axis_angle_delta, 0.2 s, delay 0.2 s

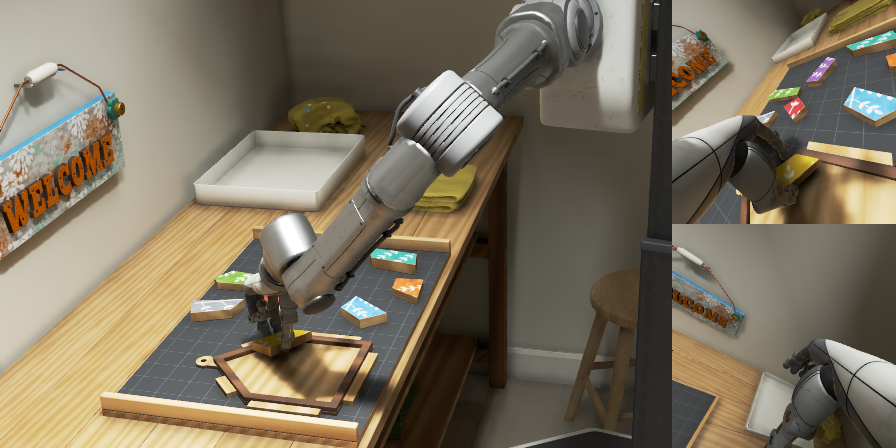R 588 61 500, 0 0 -100, 100 0 0, 104, tips 9 -10 133, 25 112 135, 7 113 135, -11 113 131. L 408 537 46, 0 0 -100, -85 53 0, 31, tips 15 -26 134, 25 -74 135, 7 -74 135, -11 -46 60. Camera -434 1804 890, 46 -80 -40, -88 -47 -6

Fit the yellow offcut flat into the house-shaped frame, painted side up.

right position: 0.0 0.0 0.0; rotation: 0.29 -0.94 -0.17 0.1
left position: 0.1 -0.1 -0.2; rotation: -0.15 -0.64 -0.75 0.7; gripper: 1.6; thumb: -0.2 -1.0 -0.2; index: 0.0 0.4 -0.1; middle: 0.0 0.5 -0.2; ring: 0.0 0.1 0.0
